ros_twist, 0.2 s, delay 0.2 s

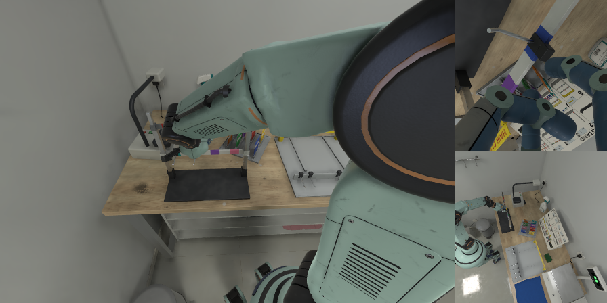R 467 32 205, 49 -27 -83, 74 -37 56, 34, tips 0 29 102, 20 11 147, -20 11 147. Base. Camera 43 168 626, 60 -37 -71, -52 -85 0

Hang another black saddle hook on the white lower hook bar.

twist: {linear: {x: -0.144, y: -0.172, z: -0.056}, angular: {x: 0.25, y: 0.38, z: 0.05}}
gripper: {position: 0.034}
thumb: {thumb_x: 0.000, thumb_y: 0.000, thumb_z: 0.000}
index: {index_x: 0.000, index_y: 0.000, index_z: 0.000}
middle: {middle_x: 0.000, middle_y: 0.000, middle_z: 0.000}
cmd_vel: {linear: {x: 0.000, y: 0.000}, angular: {z: 0.00}}
